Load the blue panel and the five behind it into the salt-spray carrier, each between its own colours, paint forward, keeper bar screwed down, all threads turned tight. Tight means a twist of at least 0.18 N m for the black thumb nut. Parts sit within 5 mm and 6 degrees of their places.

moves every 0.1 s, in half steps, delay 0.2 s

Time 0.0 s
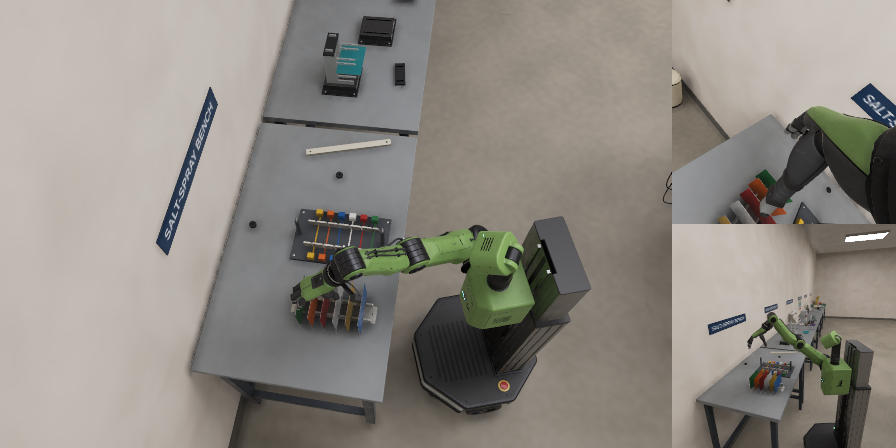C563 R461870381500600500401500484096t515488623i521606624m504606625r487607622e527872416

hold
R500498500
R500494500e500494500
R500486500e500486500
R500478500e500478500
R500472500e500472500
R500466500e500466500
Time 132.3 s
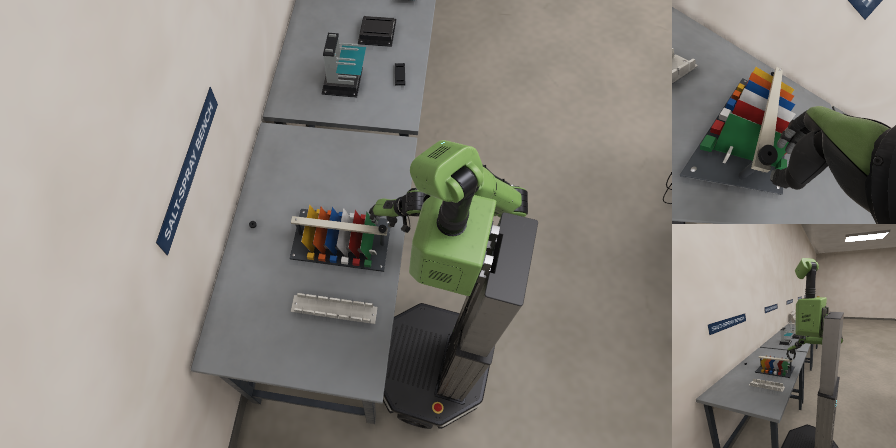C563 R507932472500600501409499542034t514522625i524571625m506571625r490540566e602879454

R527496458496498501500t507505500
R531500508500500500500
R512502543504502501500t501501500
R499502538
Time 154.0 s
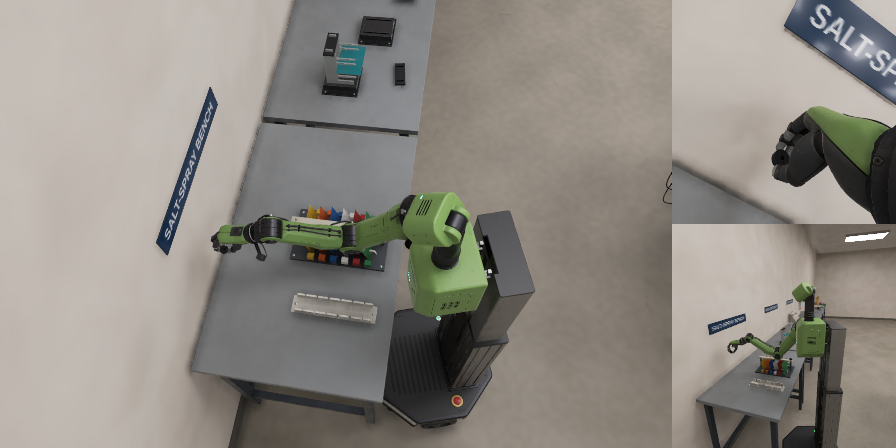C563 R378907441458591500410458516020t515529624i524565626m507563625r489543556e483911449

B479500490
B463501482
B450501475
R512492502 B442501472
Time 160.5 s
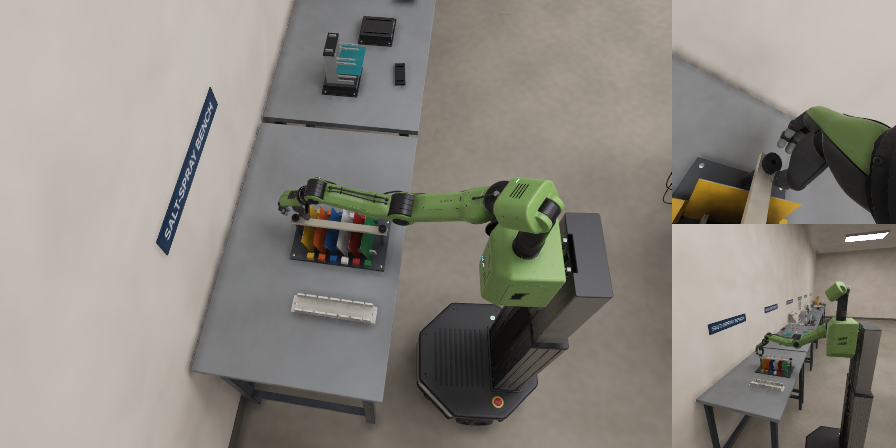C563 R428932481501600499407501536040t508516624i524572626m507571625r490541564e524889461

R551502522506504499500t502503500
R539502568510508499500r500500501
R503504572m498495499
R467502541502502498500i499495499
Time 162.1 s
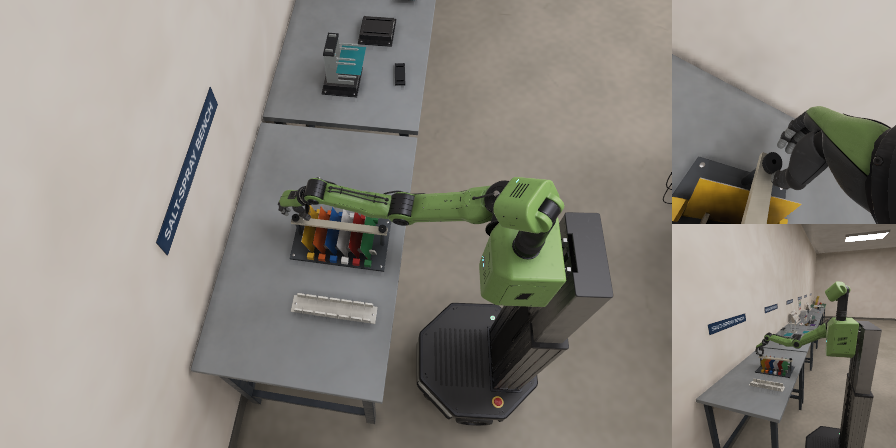C563 R428932480500600499407501536040t509516625i524571625m507571625r490541566e524889461

R551502524506504497500t502503500
R539500569510506497500t500501500
R503504572508506497500
R469504540502502498500t500499500
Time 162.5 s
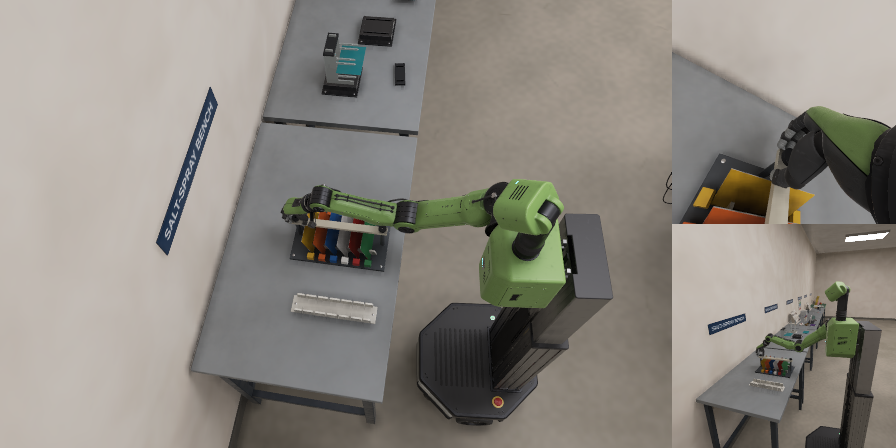C563 R435931481500600502407499536037t515523625i525575626m507574626r490541566e530897462

R453498478494496501500
R461498432490494503500
R499500432
R535498461498498502500t506507500
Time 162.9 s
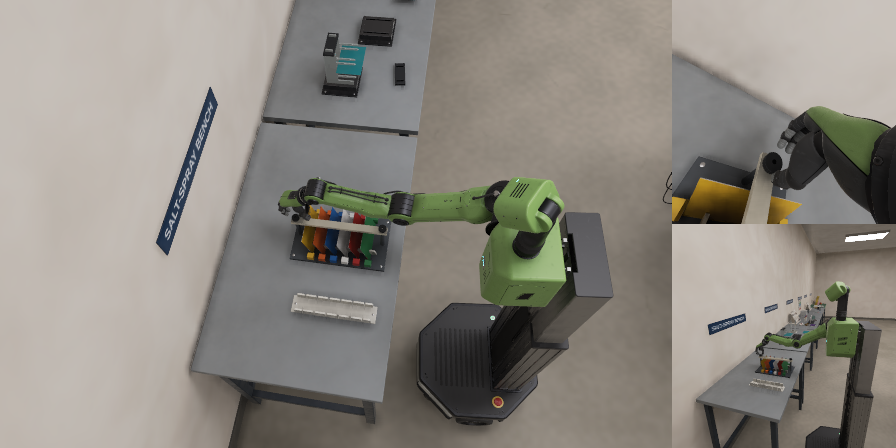C563 R428932480500600499407501536040t510516625i524571625m507571625r490541566e524889461

R551502524506504499500t502503500
R541500569510508497500t500501500
R503502572
R469504540502502498500m499497499
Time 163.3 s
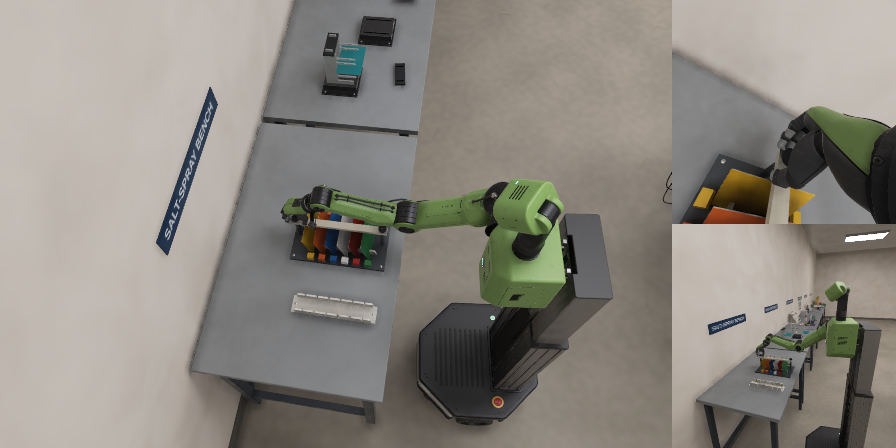C563 R435931481499600501407499537037t515522625i525575626m507574626r490541566e530897462

R451498478494496503500
R461500432492492503500
R499498432494494503500
R535498461t507507499
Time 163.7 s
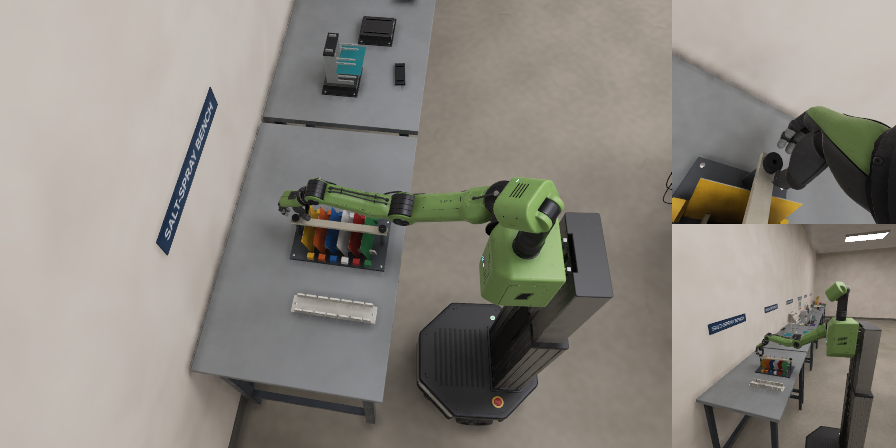C563 R428932480500600499406500535040t509516625i524571625m506571625r490541566e524889461

R551502524504506497500
R541500569510508497500t501501500
R504502574t500499500
R469504540502502498500
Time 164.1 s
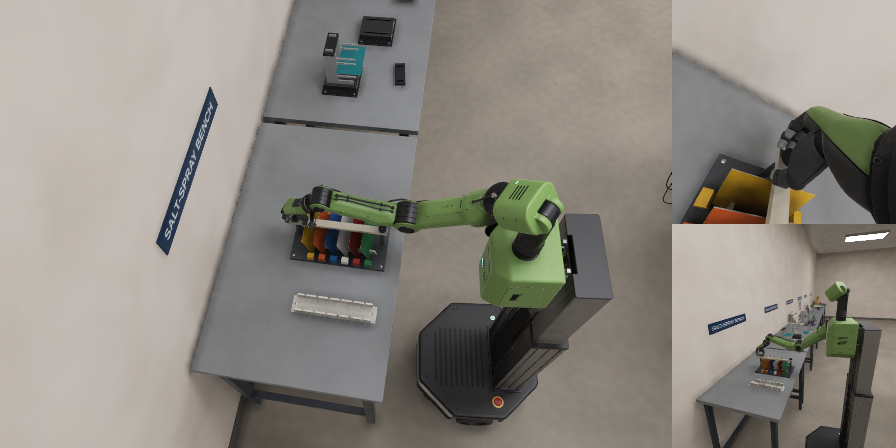C563 R435931481499600501407499537037t516523624i525575626m507574626r490541566e530897462

R451498478494496501500
R461500432490494503500
R499498432
R535498461498498502500t506507500
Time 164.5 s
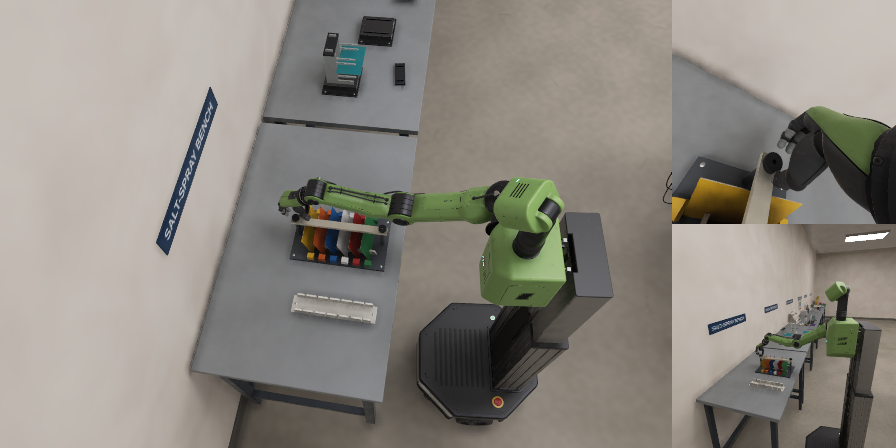C563 R428932480500600499407501536040t510516624i524571625m506571625r490541566e524889461

R551502524506504497500
R541500567510506497500t500501500
R503504572508506497500
R469504540502502498500
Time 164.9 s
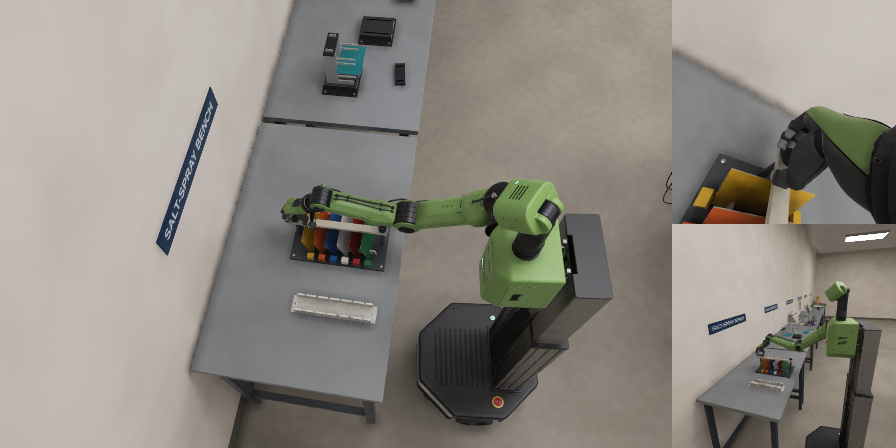C563 R435931481500600502407499536037t515523624i525575626m506574626r490541566e530897462

R451498480494496501500
R461498432490494503500
R499500432
R533498461498498502500t507507500
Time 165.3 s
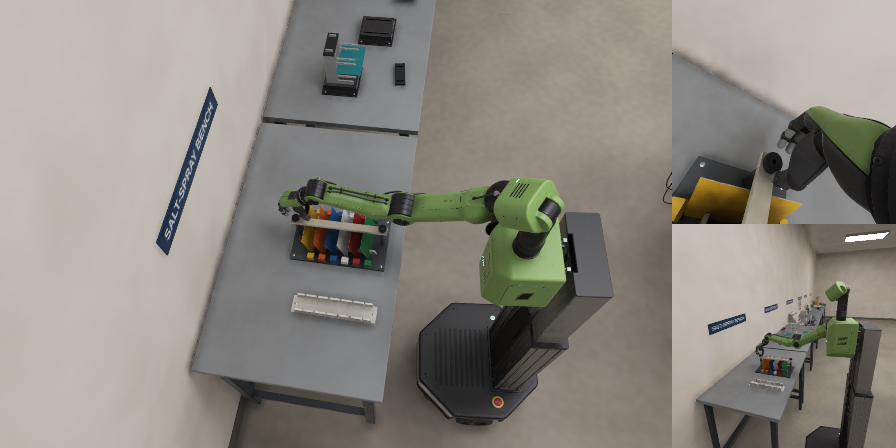C563 R428932481500600499407501536040t509516624i524571625m506571625r490541566e524889461

R551502524506504499500t502503500
R541500567510508497500
R503502572
R467502541502502498500t500499500
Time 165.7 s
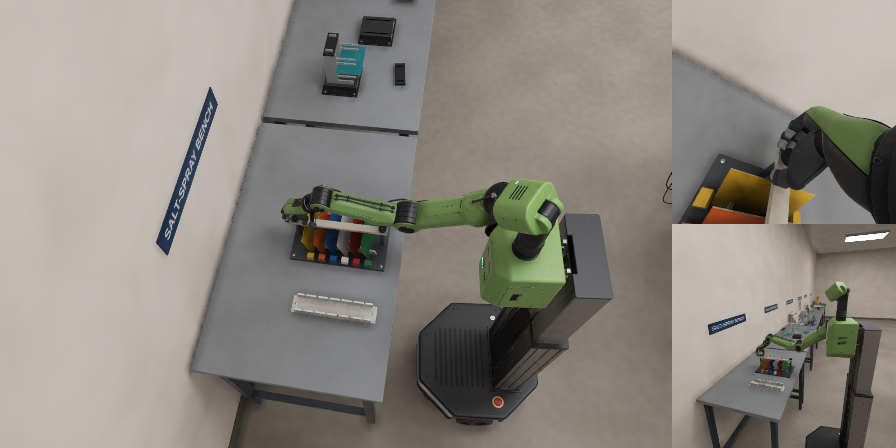C563 R435932481499600502407499537037t515523624i525576626m506574626r490541566e530897462

R451498478494496503500
R461500431490494503500
R499500430
R535498461498498500500t507507500
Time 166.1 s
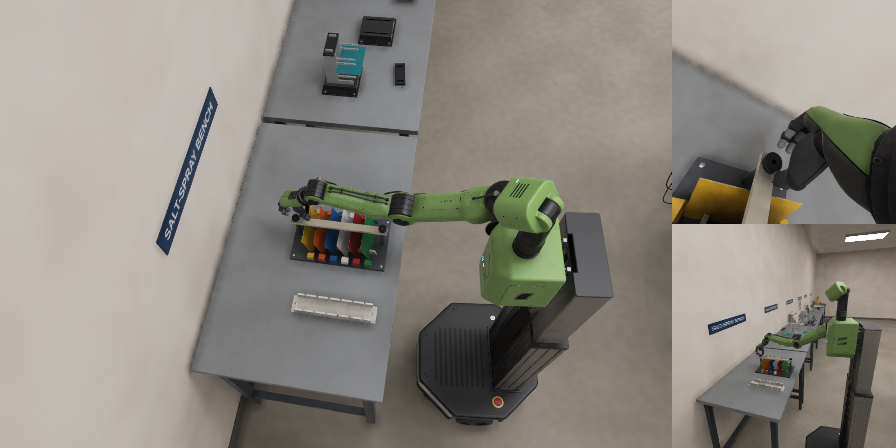C563 R428932480500600499407500536040t509516624i524571625m506571625r490541566e524889461

R551502524506504497500t502503500
R539500569510506499500t500501500
R503502572508506497500m499495499
R469502540502502498500
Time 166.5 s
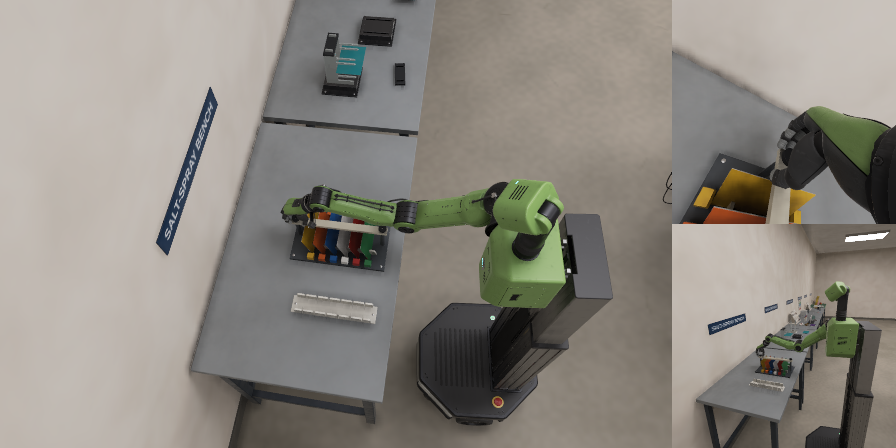C563 R435932481499600502407499537037t516522624i525575626m506574626r490541566e530897462

R451498478494496501500
R461500432492494503500
R499500432494494503500
R531498458498498502500t507507500
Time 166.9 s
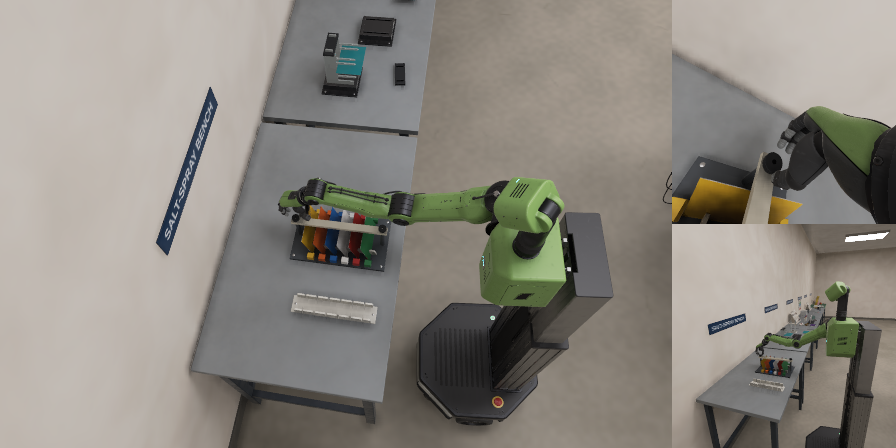C563 R428932480500600499407501536040t509516624i524571625m506571625r490541566e524889461

R531502508502502500500t502503500
R509500539504504499500
R495500539
hold
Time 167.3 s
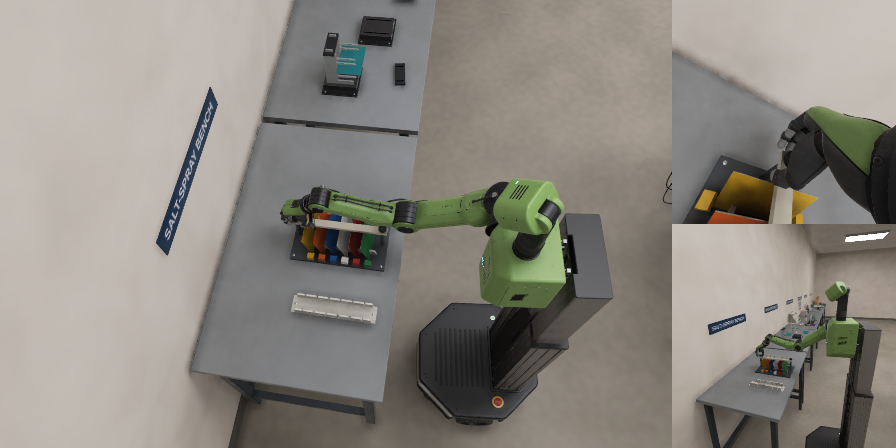C563 R432932479499600500406499535034t515523624i524571625m506572625r490541566e527895461

hold
Rt500499500
hold
hold
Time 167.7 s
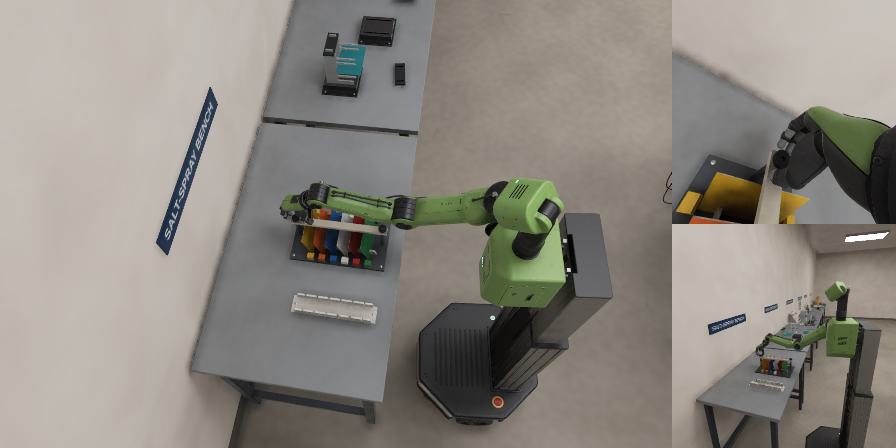C563 R432932480500600500407500536033t515523624i524571625m506571625r490541566e527893461

R500502502
R500500502
hold
R502498500500500500500
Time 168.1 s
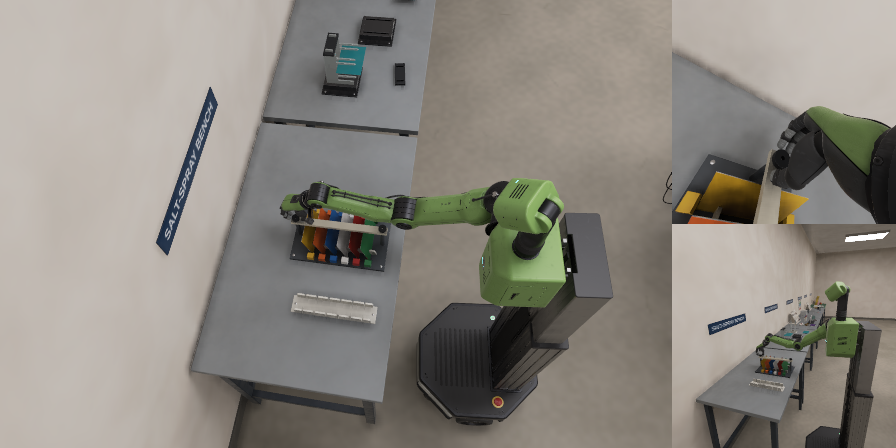C563 R432932481500600500407500536034t515522624i524571625m506571625r490541566e527893462

R500500500
hold
R511500507502502500500
R533498520504504497500
R524498529504504497500
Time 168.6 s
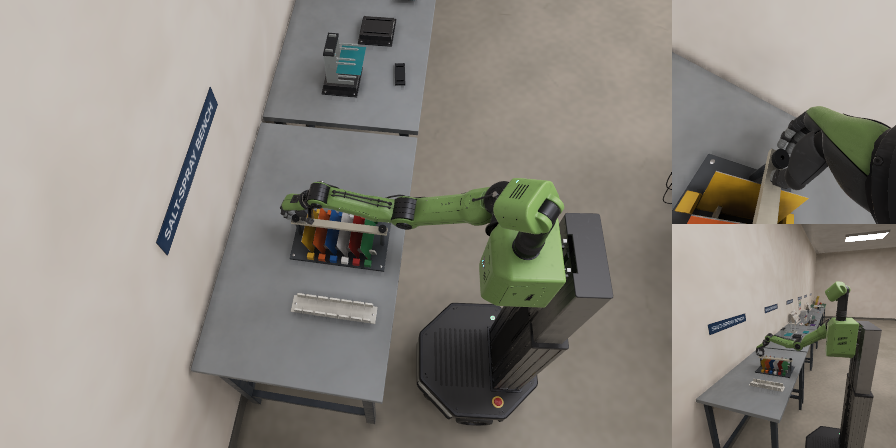C563 R432932481500600500407500536034t515522624i524571625m506571625r490541566e527894462

R484498530
R453498498496498501500
R449500448492494501500
R478500424492494503500
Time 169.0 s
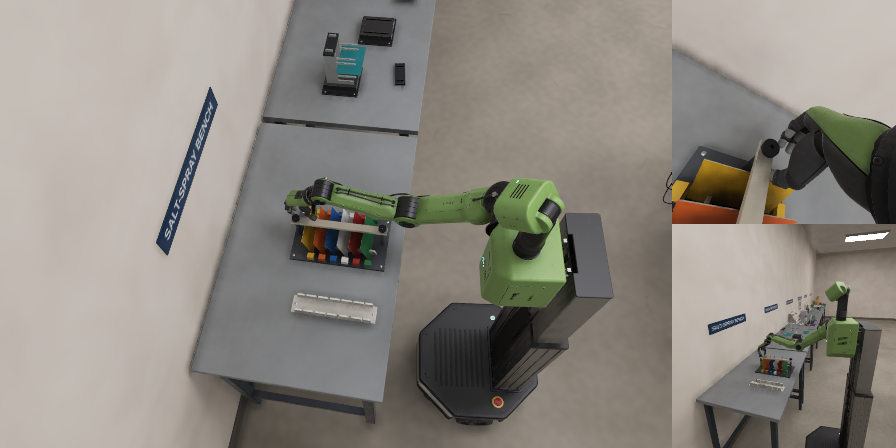C563 R433932487501600502408500538034t515522624i524571625m506571625r490541566e525890464

R519496441t505505500
R548500494502502500500t503505500
R551502550508506497500t500502500
R522502574510506497500m500499500
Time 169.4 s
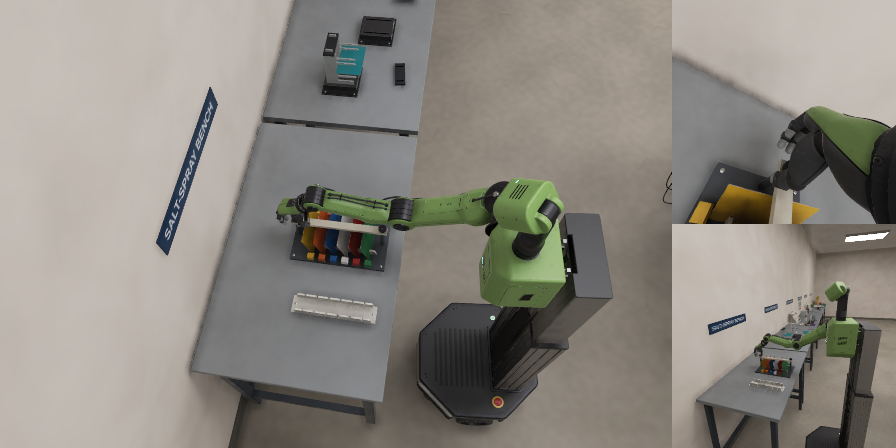C563 R431932475499600498406500535035t515521625i524571625m506571625r490541566e528896460

R484504561m499493499
R457500512498500500500i499495499
R453498450492496501500i500499500
R478500426492494501500
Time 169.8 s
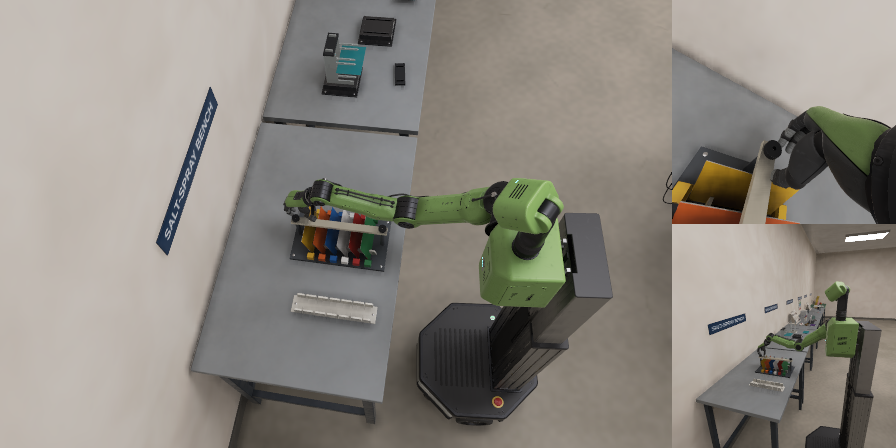C563 R432932486501600502407500538034t515523625i524571625m506571625r490541566e525891463

R518498439t506503500
R545500492502502502500t504504500m500501500
R551502550508506499500t501501500
R524500576510508497500
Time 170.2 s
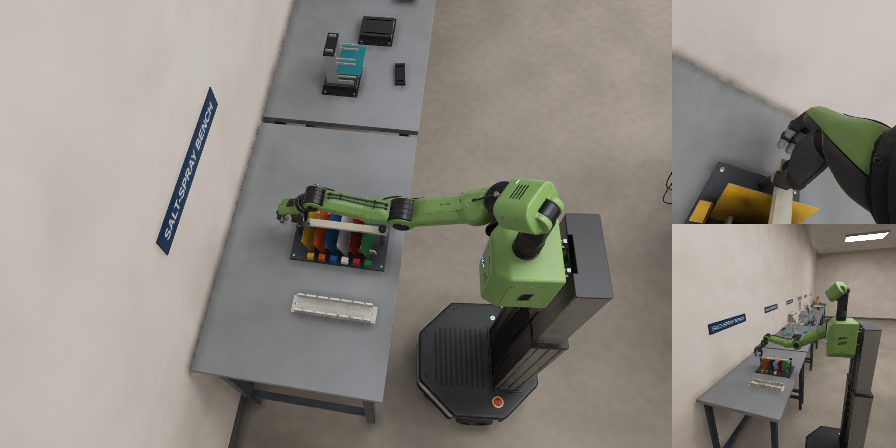C563 R431932475500600498406501535034t515522625i524571626m506571626r490541566e528896459

R484502563m499492498
R457500512498500500500m500497499
R451498450492494503500m500499500
R478500426492494501500
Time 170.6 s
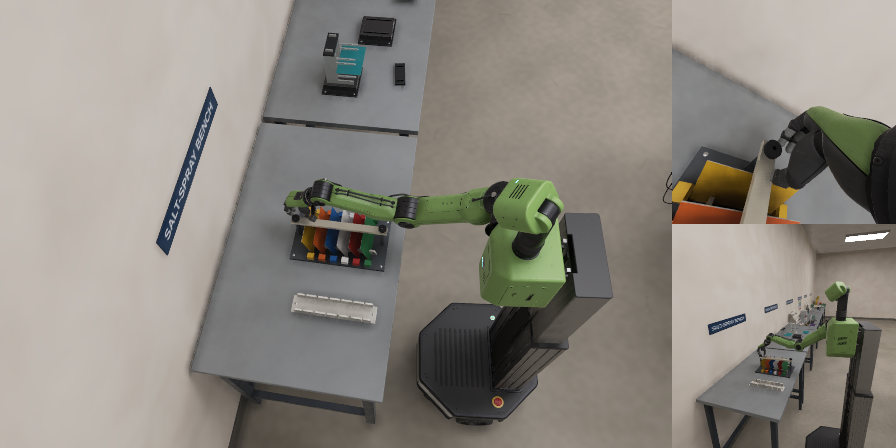C563 R432932486501600502408500538034t515522625i524572626m506571625r490541566e526891463

R519498441
R546500494502502500500
R551502552508506499500
R524500576510506499500
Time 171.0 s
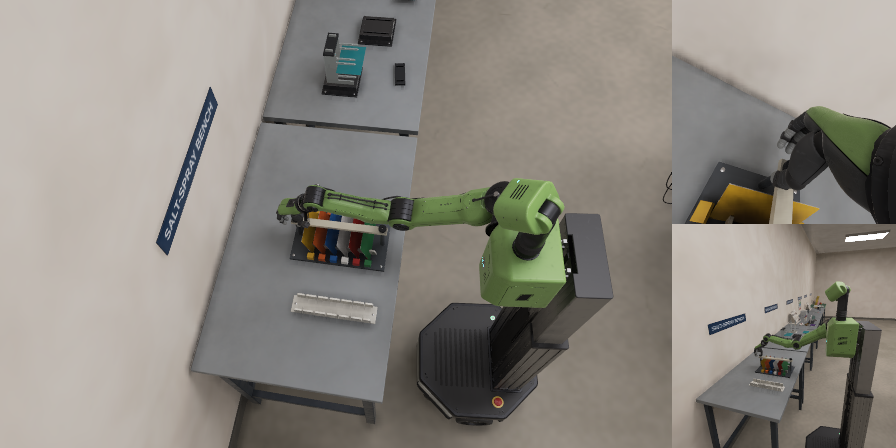C563 R431932475500600498406501535034t515522625i524571626m506571625r490541566e528896459

R484502563m499492498
R457500514498500498500i498495499m500498499
R453498452492496501500
R478500426492494503500
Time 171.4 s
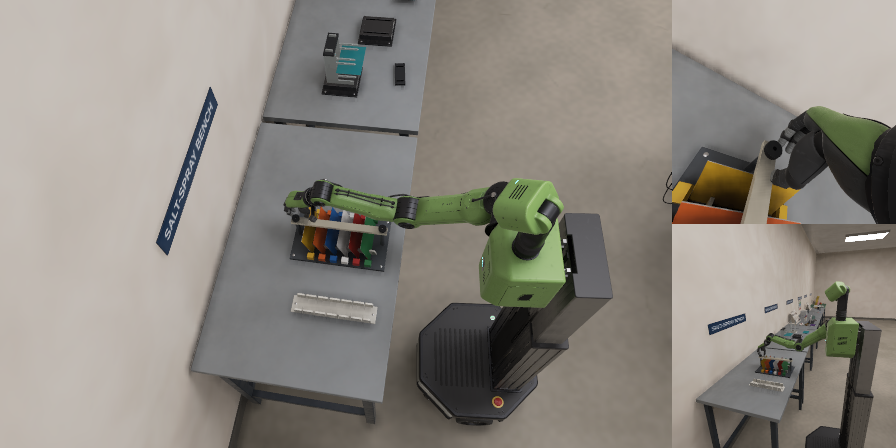C563 R432932486500600502407500538034t515522625i524572626m506571625r490541566e525891463

R518496439i500501500
R534498481500500500500t506505499
R520500528504504497500t501501499
R500500544
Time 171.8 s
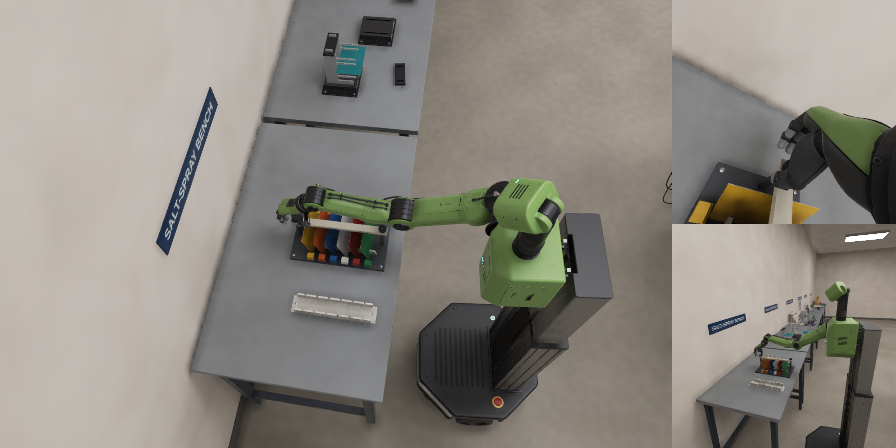C563 R431932475499600498406500535034t515522625i523571625m506571625r490541566e527895459

R498502531t499499500m499498500
hold
hold
hold
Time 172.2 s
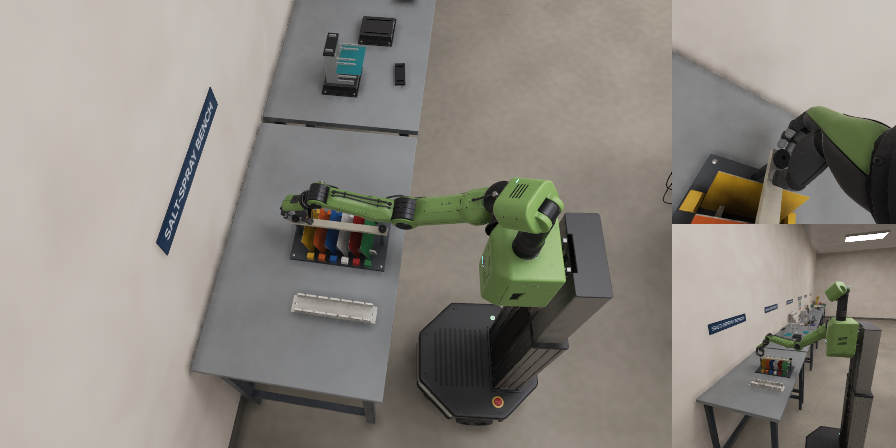C563 R432932481501600499407501537034t515522624i523571625m506571625r490541566e527893461

R500500502
R498500502502498500500
R498500500512484498500
R497500496522468495500
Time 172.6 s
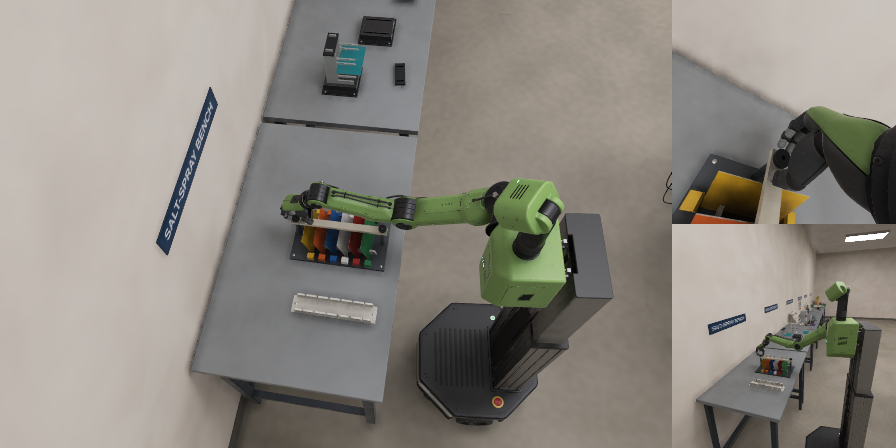C563 R432932481501600500407501537034t515522624i523571625m506571625r490541566e527893462

R499502494527460490500
R499500494525460489500t500503500i500496500m500496500
R499500496515474492500t500504500m500495500
Ri500496500m500495500
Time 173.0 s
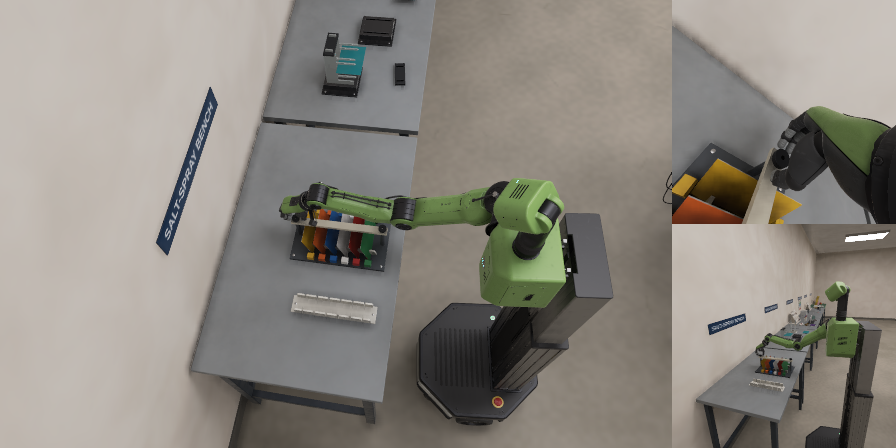C563 R432932481503599515401501515034t515522624i523571625m506571625r490541566e526892460

Rt500503500i500496500m500495500
R500500500t500503500i500496500m500495500
Rt500503500i500496500m500495500
Rt500499500i500499500m500499499
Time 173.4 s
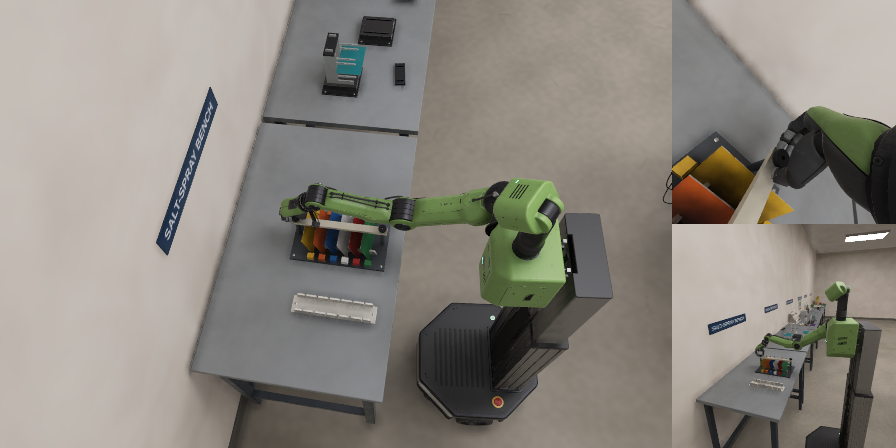C563 R432932481504598520400503507024t515526624i524566625m506565626r490541566e525892460

R500500500500500500500t501511497i499494498m500494497r500500499
Rt502524492i499489496m500489494r500500497
Rt503533487i498484494m499484493
R502500500498502502500i498483494r500500497
R502500502491514505500i497482494r500500497
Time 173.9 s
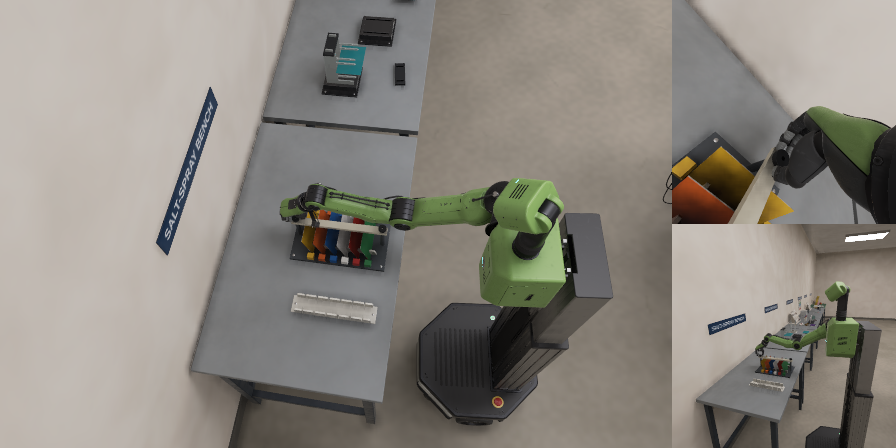C563 R432932481504598520400503508020t515528624i524565625m506562625r490541564e525892460

R503498504483530508500
R501498506475540509500t505531488r500500497
R501498506471544508500
R503500508471546506500t507531488i498486495m500484493r500501497
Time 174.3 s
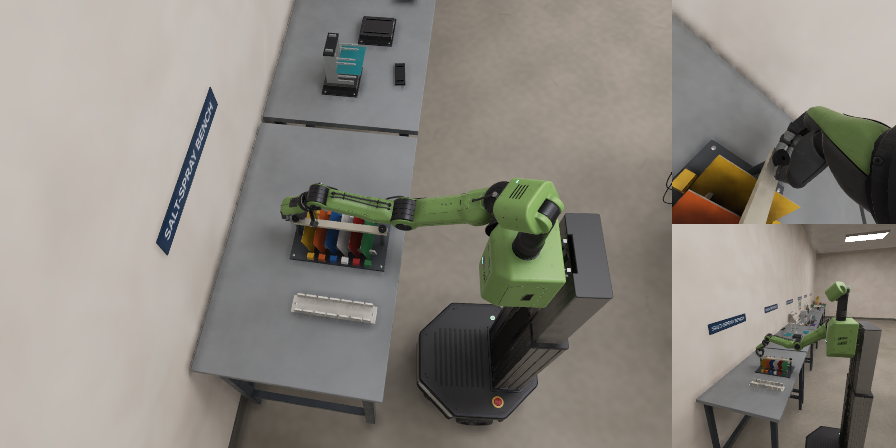C563 R432932481501600508403499525019t513529624i523563625m505562625r490541561e527893461

R503500508471546506500
R503500508472544504500
R503500508476538501500t507523492i498489496m500488495r500500499
Rt503508498i499496499m500496499
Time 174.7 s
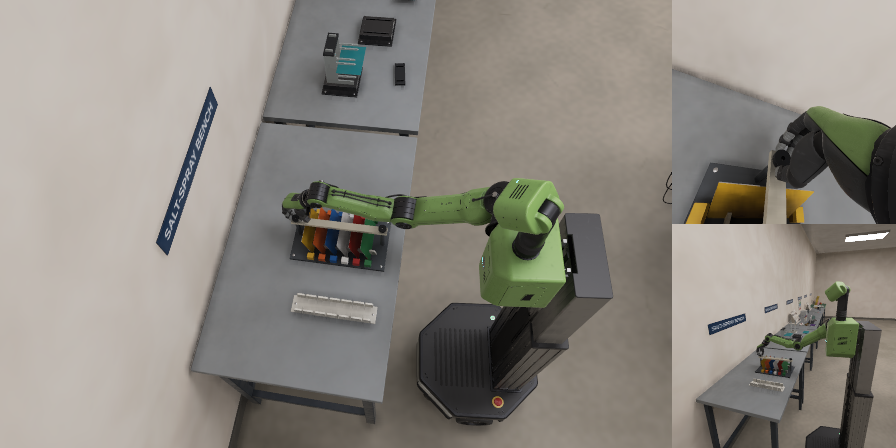C563 R432932481497599487416504554018t511530623i524562625m505562625r490542558e527893462

R500500502500500500500t501499500i500501500m500501500r500500501
R500500500512482500500t502498500i499503500m500502500
R502500498522466499500t502497500i499503500m500504500
R499500494533448494500t501497500i500504500m500505501
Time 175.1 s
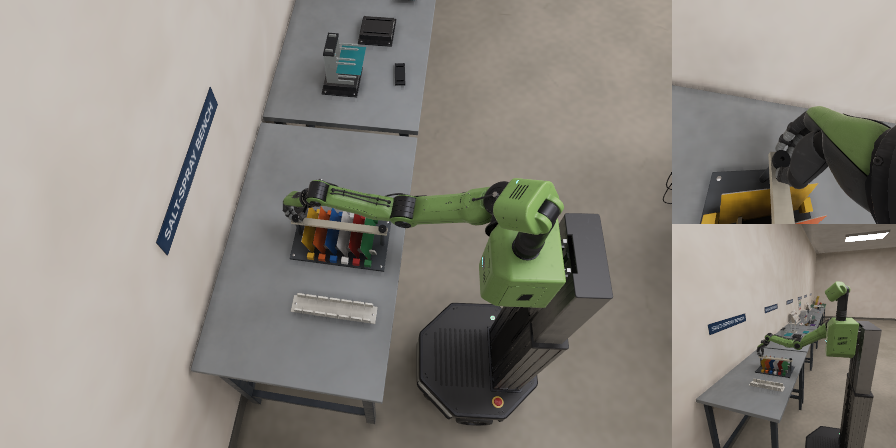C563 R432932481496599486418505557022t510527624i524564625m505563625r490542558e527893463

R497500490541436491500t502495501i500506500m500507501r500499503
R497500490539438489500t503497501i500506500m501505501r500499505
R499500492531450488500t503504501i500496500m501495500r500499507
R499498496517470492500t502506500i500495500m501494500
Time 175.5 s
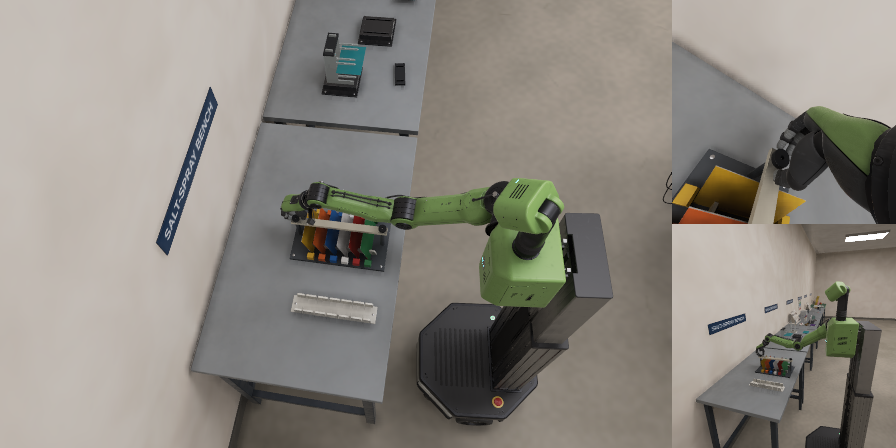C563 R432932481502599511402500520033t513523624i524571625m505570626r490541561e526893461

Rt501506500i500495500m501494499
Rt501506500i500495500m500494500
R500500500500500500500t501500500i500495500
Rt501501500i500499500m500499500
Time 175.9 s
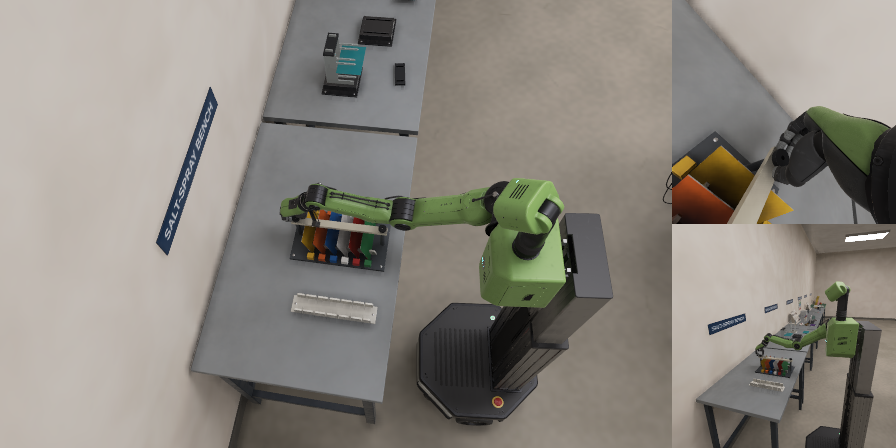C563 R432932481504598520400503508021t515528625i524566626m506563626r490540566e526892460

Rt501514496i499494498m500495497r500500499
Rt503527490i498488496m500490494r500500497
R502500500498502500500t504534485i497483494m499485492
R500500500491516505500r500500497
R500500502481530509500t505533486i497481493m499485493r500500497
R501498504475540509500
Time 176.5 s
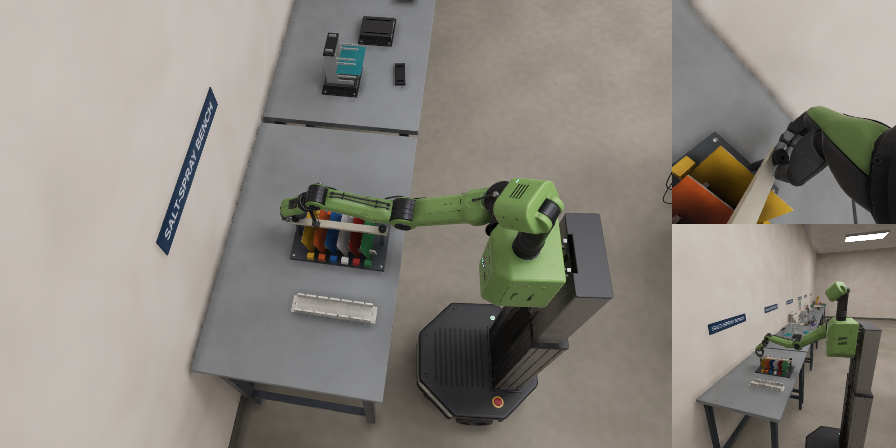C563 R432932481504598519400502509018t514530624i523566626m506562625r490540563e526893460

R501498506473544510500m500484493r500500497
R501498508471546508500
R503500508471546506500t512533486i498485494r500501497
R503500508472544502500
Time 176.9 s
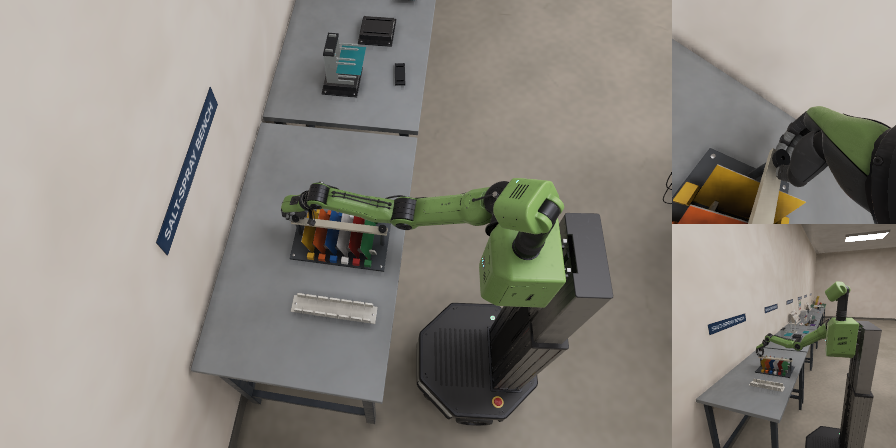C563 R432932481500600500407499536017t508531623i523562625m506562625r490540560e527893462

R503500506476538501500t511525491i498489496m499487494
Rt504509498i499496499m499495498r500499501
R502500500500502500500t500499500i499501500m500501500
R500500498512482498500t501498500i499502500m500502501
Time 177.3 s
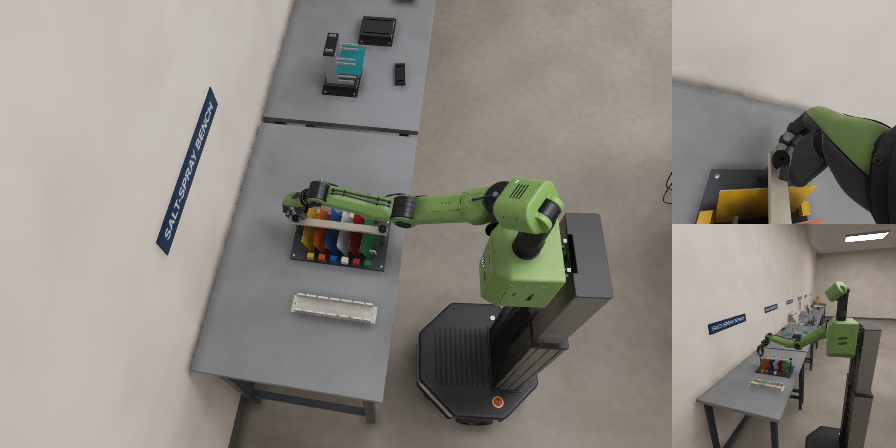C563 R432932481495598483420507560017t507531623i524562625m507563624r490541558e526892463

R500500498522468497500t501497500i499503500m500503500
R499500494533450494500t501496500i500504500m500504500
R499500492541436491500t504493500i500508500m500507500r500500504
R499500490539438489500t506495501i501507500m500505501r500500505
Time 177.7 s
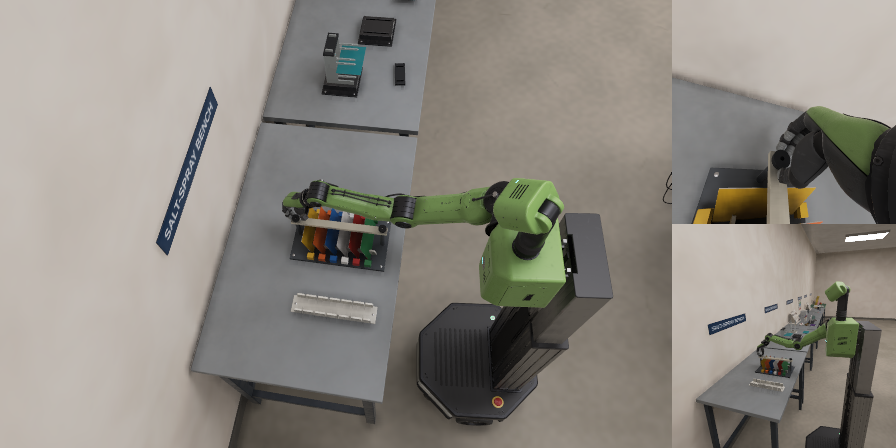C563 R432932481498600493412502547023t507528623i523566625m507566625r490540559e527893462

R497500492531450488500t507505501i501496500m500496500r500500507
R497500496517470492500t505506501i500496500m500495500r500500504
R500498498t502506500i500495500m500494500
Ri500495500m500495500
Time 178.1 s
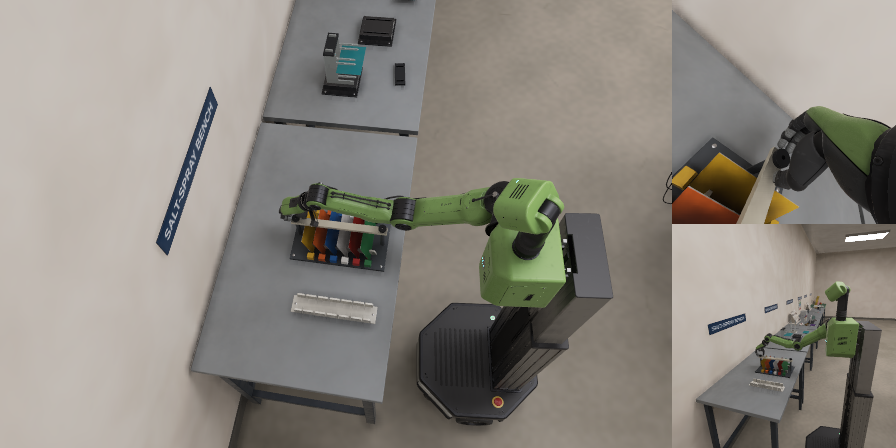C563 R432932481504598518400502509028t513525624i524569625m507568625r490540565e525892460

R500500500500500500500t501500500i500495500m500495500
Rt501501500i500499500m500499500
Rt502514496i499494498m499495497r500500499
Rt503527491i498489496m499490495r500500497
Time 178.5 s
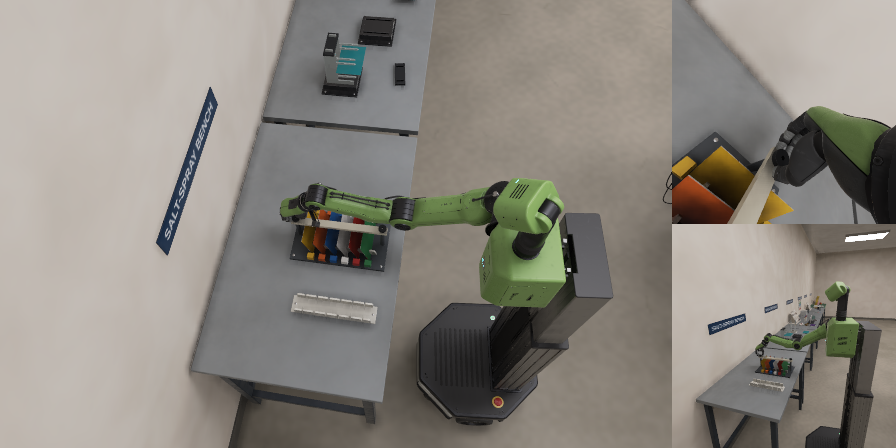C563 R432932481504598520400503507022t515527625i524565626m507563626r490540566e525892460

R502500500498504502500t504534486i497484494m499485493
R500500502491516505500i497483494m499486494r500500497
R501500504483528508500t504532486i497481493r500500497
R501498504475538509500m499485494
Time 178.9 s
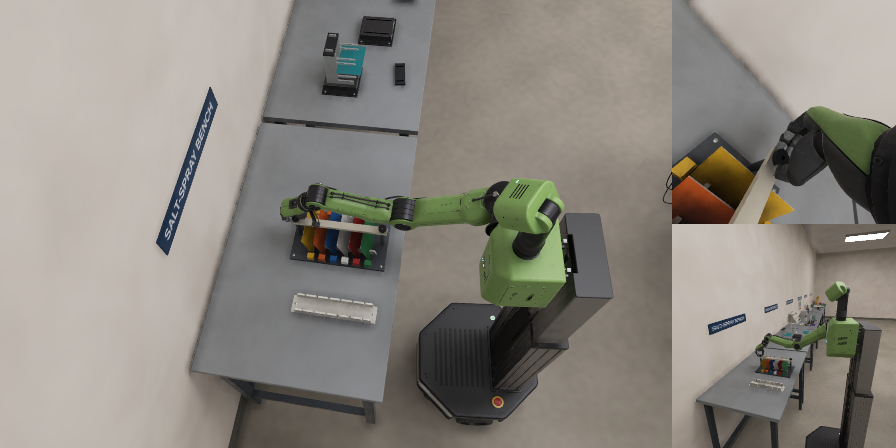C563 R432932481503599517401501512018t514530624i523565625m506562625r490540563e526893460

R501498506471544510500r500501497
R501498508471546508500
R501498508471546506500t511532487i498485495m500484493r500501497
R501500508472544504500
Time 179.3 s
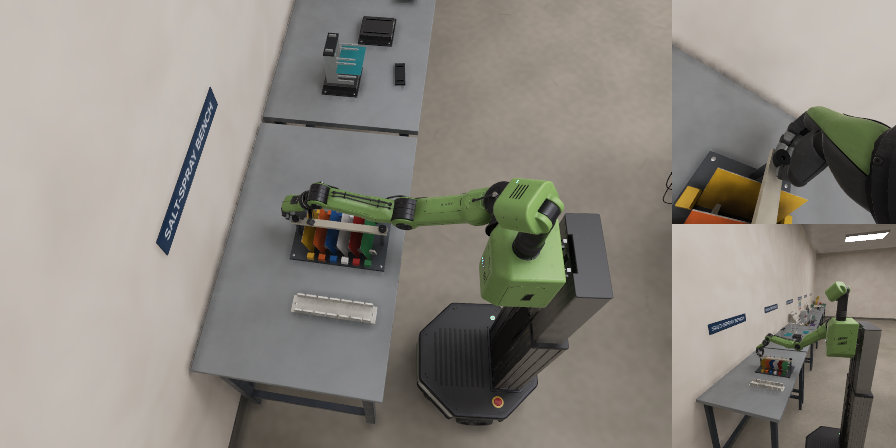C563 R432932481499600498408500540016t508531623i523563625m505563625r490541559e527894462

R503500508476538501500
R503500506484524500500t516532487r500501498
R503502504494510499500
Rt517532486r500501499
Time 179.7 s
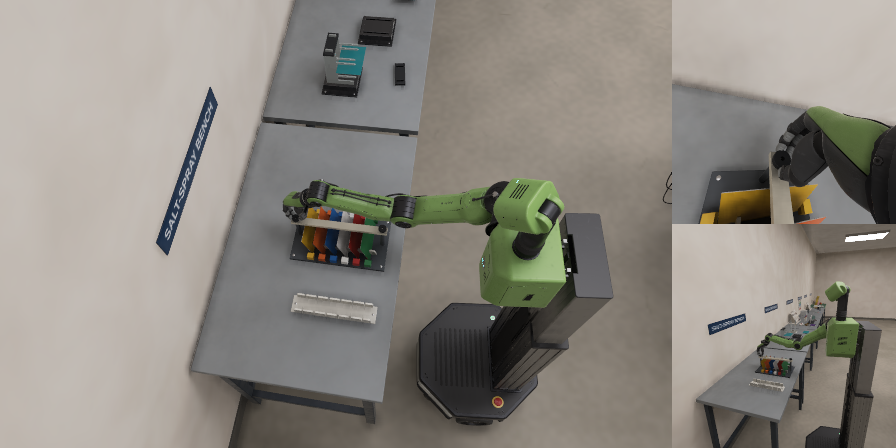C563 R432932481495598482421507561016t506531623i523562625m506563625r490542557e526892463

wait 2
Rt518532486i497485494r500501500
R500500500t509517495i498492497m500492497
R500498500t499500500i500499500m500501500r500499500
Rt499498500i500501500m500502500r500499500
R500496500t500497500i500502500m500503500
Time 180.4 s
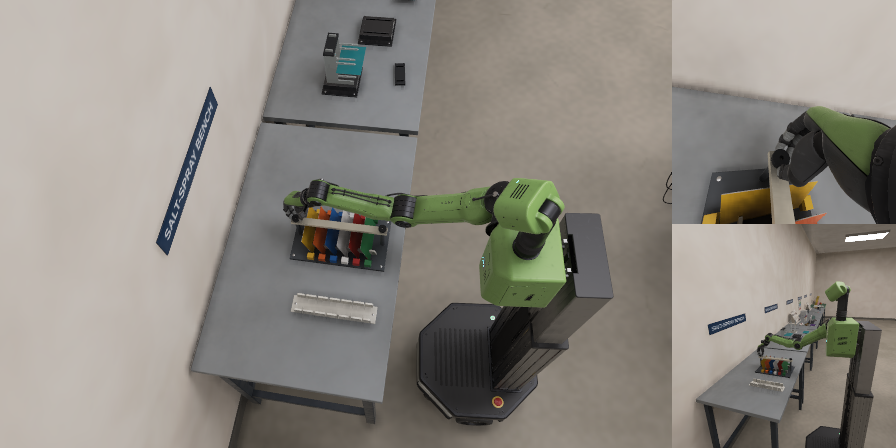C563 R432932481495598482421507561016t508531623i524563625m505562625r490543556e526892463

R500494500502498500500t501497500i499503500m500504500
R500490498506490499500t503492500i500508500m500508500r500499502
R499480496510484499500t505488501i499512500m501512501r500499505
R499462496512482498500t506491501i500509500m501509501r500498507
